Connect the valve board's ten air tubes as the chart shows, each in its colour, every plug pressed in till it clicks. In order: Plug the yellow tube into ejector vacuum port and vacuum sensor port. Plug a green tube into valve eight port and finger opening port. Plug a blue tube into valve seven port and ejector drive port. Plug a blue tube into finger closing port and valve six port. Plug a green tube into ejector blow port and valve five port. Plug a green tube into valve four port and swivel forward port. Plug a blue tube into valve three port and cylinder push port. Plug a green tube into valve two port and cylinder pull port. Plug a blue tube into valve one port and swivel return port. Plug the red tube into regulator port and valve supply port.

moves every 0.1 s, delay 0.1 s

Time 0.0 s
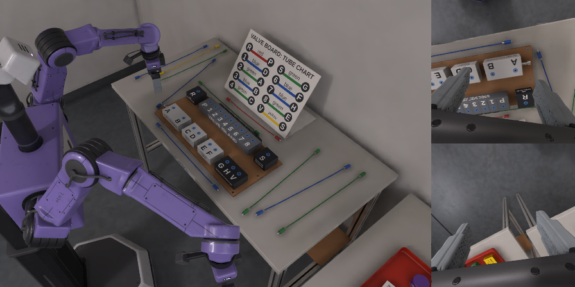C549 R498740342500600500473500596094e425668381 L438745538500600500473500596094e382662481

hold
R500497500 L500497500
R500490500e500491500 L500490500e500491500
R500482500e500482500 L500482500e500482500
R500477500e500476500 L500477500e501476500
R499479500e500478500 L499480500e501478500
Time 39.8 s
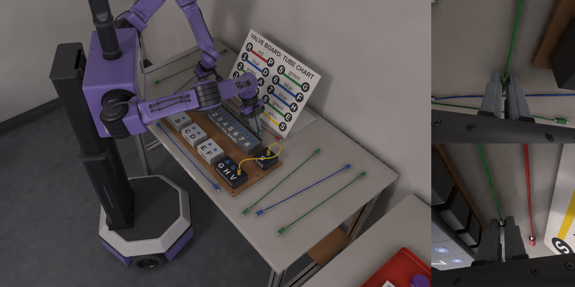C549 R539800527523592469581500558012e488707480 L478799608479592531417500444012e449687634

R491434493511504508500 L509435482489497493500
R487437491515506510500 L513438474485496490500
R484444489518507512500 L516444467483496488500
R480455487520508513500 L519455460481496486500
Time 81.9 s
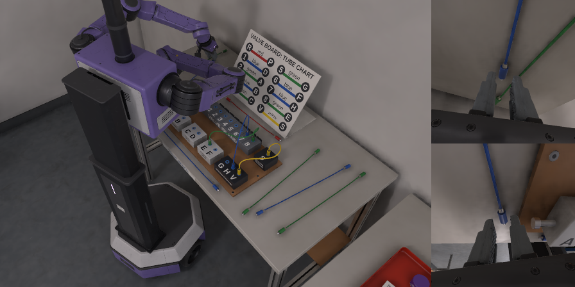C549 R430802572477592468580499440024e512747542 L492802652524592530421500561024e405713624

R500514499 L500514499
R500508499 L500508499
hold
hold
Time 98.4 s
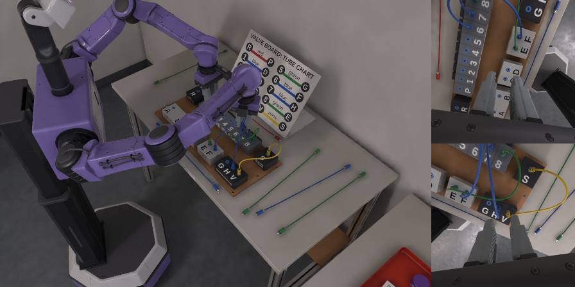C549 R521743478499600500596501474024e462693418 L490743511501600499427500432024e421677559

R503499499496499500500
hold
hold
hold
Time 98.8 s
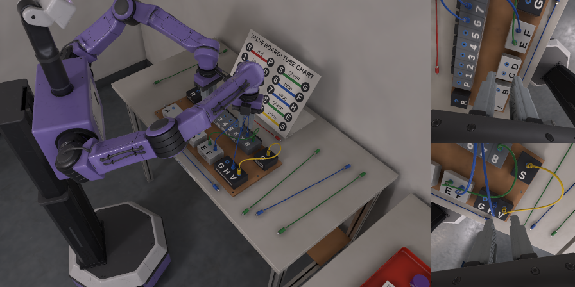C549 R522743478499600497597500475024e462693421 L489743510499600502426500432024e421676557

B500500501
B502500505
B505500513
L500500500 B509500523
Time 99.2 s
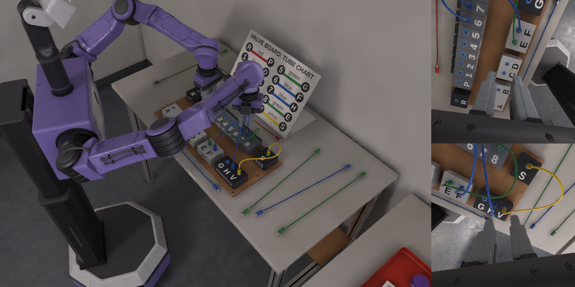C549 R522743479500600497597500476024e464693422 L489742512499600502427501431024e421676558

R501501502 B513500534
L501501502 B517501544
R501501503 L500500502 B520501553
L500500503 B523501561
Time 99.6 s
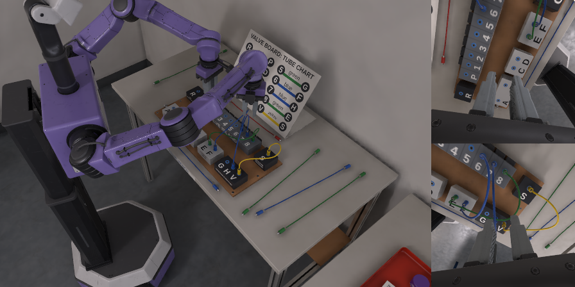C549 R527743499500600497599500486024e475693436 L491743527499600502435500424024e417676565

L499500502500499500500 B526502567
B529502575
R500500502 B531502580
L500500502 B533503584
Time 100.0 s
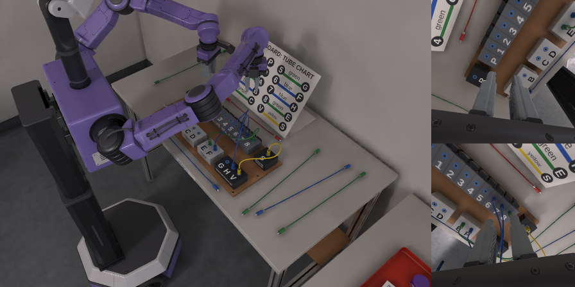C549 R530743534500600497600500506024e491693462 L489743555499600501452501412024e410676578

B534503589
B535503591
L498500501 B535503590
B535503590
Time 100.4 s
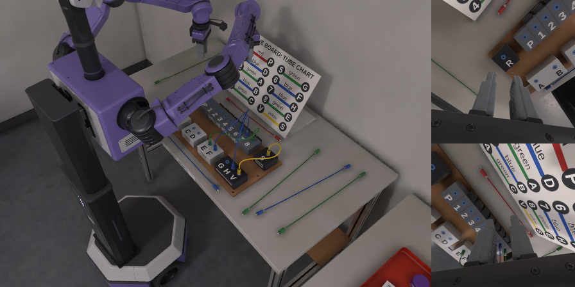C549 R524743578501600497595500530024e504693499 L479743588498600501475500403024e396676591

R499500500 B535503589
B534503587
B533503583
B531503578
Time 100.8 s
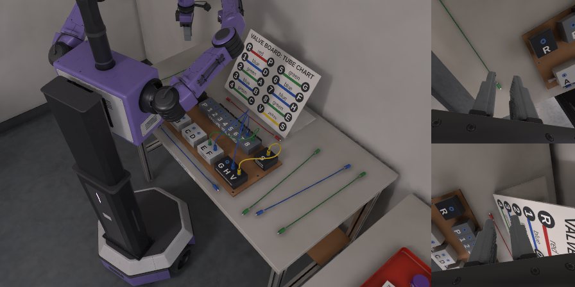C549 R508743619502600497586500552024e507693537 L461743618498600500498500400024e380676601

R499499499 B528503571
L500499499 B525502564
R500499498 B523502556
L501499498 B520502548
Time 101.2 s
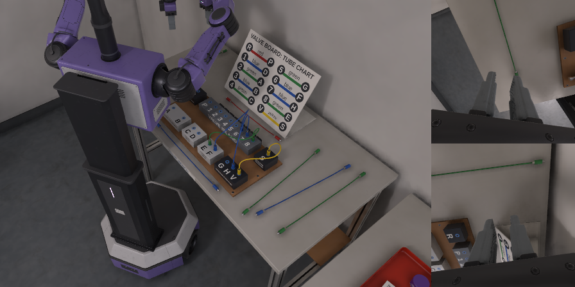C549 R489743647503600497575500567024e503693566 L443743637498600500517500401024e367676606

B516501540
R501499499 B512501530
L501499498 B509501521
R502499497 B505501512
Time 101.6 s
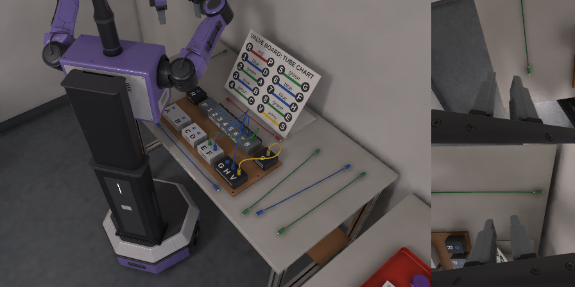C549 R478743660503600498568500573024e500693580 L433743646498600500526500403024e361676607

R502499498 L502499498500501500500
hold
hold
L500500500500500500500
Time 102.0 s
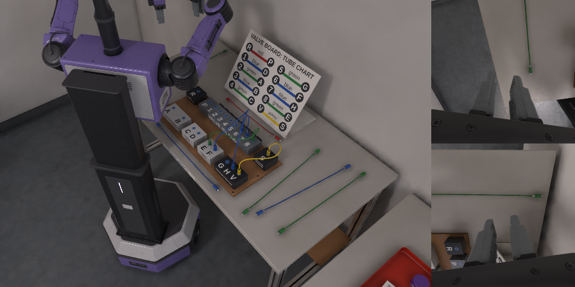C549 R478743660503600498568500574024e500693581 L433742646498600500526500403024e360676607

hold
hold
hold
hold
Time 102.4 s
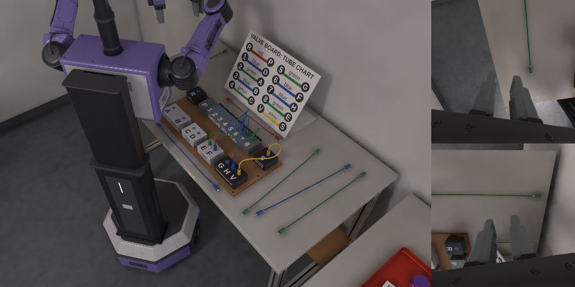C549 R477743660503600498568500574024e500693581 L433743646498600500526500403024e360677607

R504500501499495499500 L499500495500499501500
R508500504498489498500 L498500490499497503500
R513501506497482496500 L496501485499495505500
R516501507497478495500 L496501481498494506500
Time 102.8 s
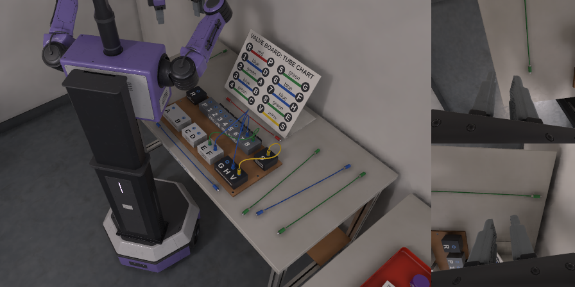C549 R479743661505600497562500579024e498693582 L432743644496600499528500404024e361676607

R518502508497475494500 L495502479498494507500
R520502508497474494500 L495502477497493507500
R520503509497474493500 L494503477497493507500
R520503509497474493500 L494504477497493507500
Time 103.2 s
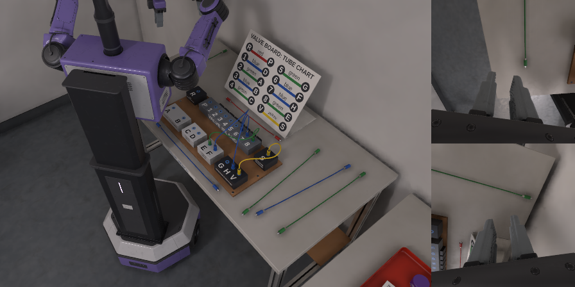C549 R485744663511599495539500592024e495693583 L431743638489599497534500406024e362674605

R520505509498474493500 L494505477497493507500
R520506509498473493500 L495506477497493507500
R521507508499473493500 L495508477497493507500
R521508508499473493500 L495509477497493507500
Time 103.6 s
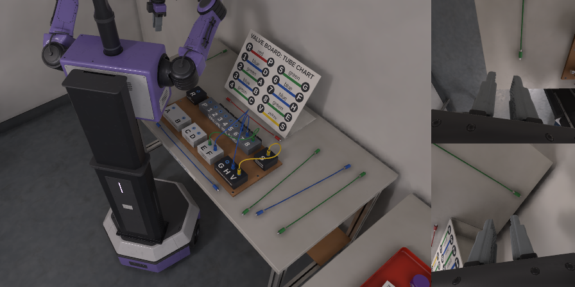C549 R490745666519598497513500599024e494694584 L429745631483598493541500409024e363673604

R521510508500473493500 L495511477496493507500
R521512509501473493500 L494513477496492506500
R521516509501473493500 L494516476496493506500
R520519509502473493500 L494519476496493506500
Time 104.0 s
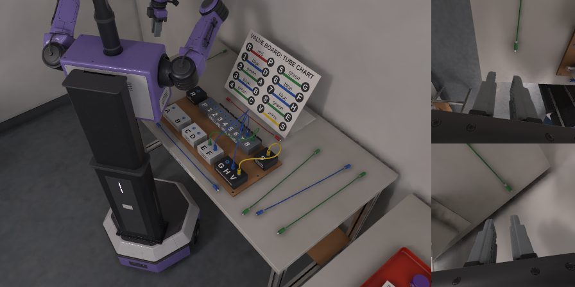C549 R497748668526596504486500599024e497695583 L428749624477597488548500412024e364673604

R521525508502474493500 L495525477496493506500
R520532508503474493500 L495532477496493506500e509510505
R519545508503476494500 L495546479496493506500e512516509
R517558507503479495500 L496558482496494505500
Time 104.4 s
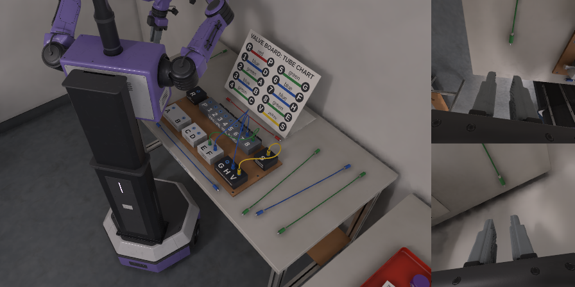C549 R503757671531594514460500592024e503698581 L426757618472594482554500416024e366676605

R513569506502483496500 L496569486497495504500
R510574505502486497500 L497574489498497503500
R507573503501489497500 L498573492498498502500
R505567502501492498500 L498567493499498501500
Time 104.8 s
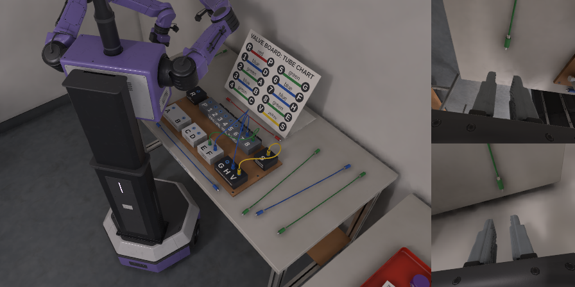C549 R507778672532593520446500584024e507707581 L425778614469592478557500418024e371686610

R503556501501494499500 L499556495
R502543500 L499543496500499500500
R501528500 L499528498
hold
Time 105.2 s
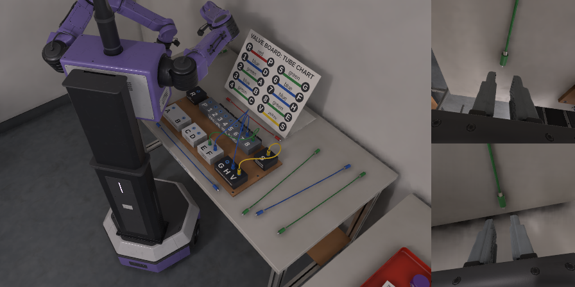C549 R507793673531592522442500581024e507714583 L425792613468592477559500419024e374695613

L500506499500500500500
hold
hold
L500500500
R500501500 L500501500
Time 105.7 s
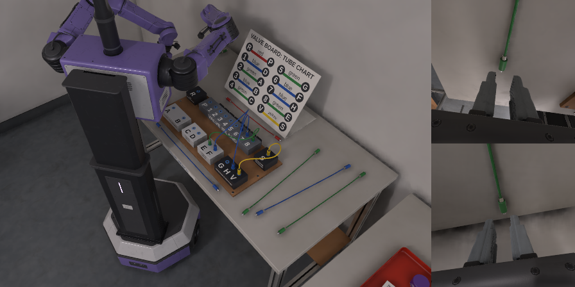C549 R508794672531592523441500581024e506715583 L425794612468592477559500419024e374696613

R499508500500499500500 L499508500
R498517500501498499500 L498517500500501500500e504508501
R498525500 L497525500e505513502
R498529500 L497529500e506515502
R499527500 L498527500
